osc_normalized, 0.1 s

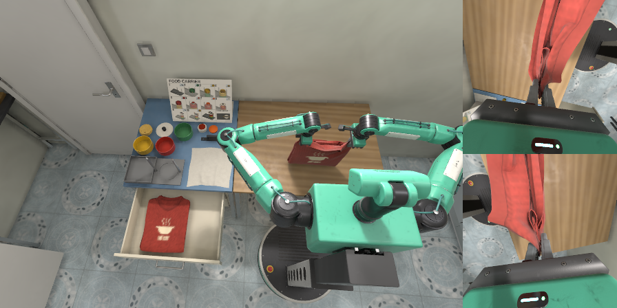R 480 -117 503, 11 0 -99, 99 0 11, 7. L 484 122 507, 12 0 -99, -99 -1 -12, 8. Base. Camera -166 390 1625, 45 7 -89, 6 -100 -5

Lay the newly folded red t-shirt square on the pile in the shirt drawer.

[-0.005, 0.002, 0.002, 0.000, 0.000, 0.000, 0.89, -0.005, 0.002, 0.002, 0.000, 0.000, 0.000, 0.87, -0.112, 0.064, 0.000]
